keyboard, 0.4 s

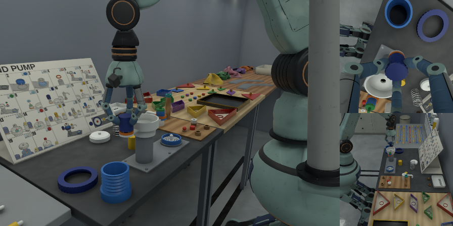R -106 214 590, 1 100 -1, -82 1 57, 29, tips 0 -22 145, 20 12 146, -19 12 146. Base. Camera 376, 1 31 95, 100 -4 0

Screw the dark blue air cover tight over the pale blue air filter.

> w1 i1 e47 l1 z6 thumb 0 -1 2
